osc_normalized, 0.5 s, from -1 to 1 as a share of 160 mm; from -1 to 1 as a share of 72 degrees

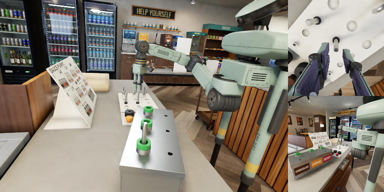R 623 -254 113, 1 0 -100, -52 -86 0, 26. Base. Camera 607 688 397, -2 -94 -34, -100 -1 8

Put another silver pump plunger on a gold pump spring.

[0.001, 0.002, -0.279, 0.000, 0.000, 0.000, 0.57, 0.000, 0.000, 0.000]
